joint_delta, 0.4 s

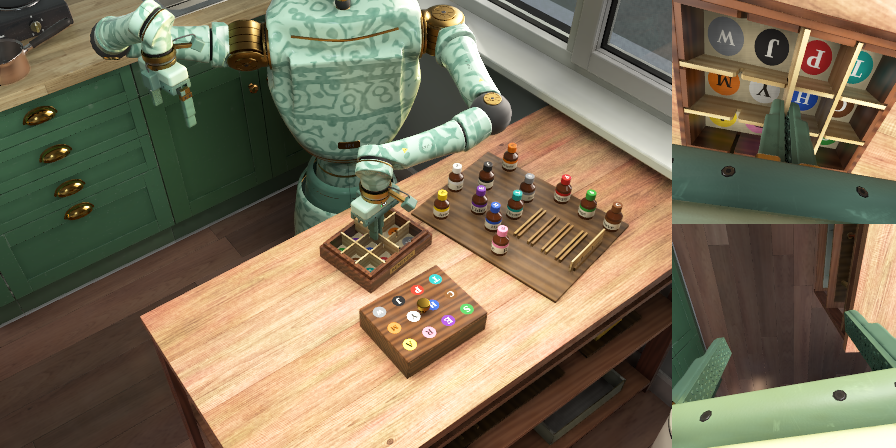R joints 164 78 -114 115 -132 160 -160, 362 -393 329, -1 1 -100, 74 67 0, 110. L joints 98 15 -91 88 118 -106 -34, 523 30 61, 0 1 -100, 64 -77 -1, 2. Torso joints 222. Base. Camera 1656 -99 1237, -71 2 -71, 7 100 -4

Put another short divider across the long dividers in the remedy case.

R498499501498501499500500 L476498497491472515487498 B500500500
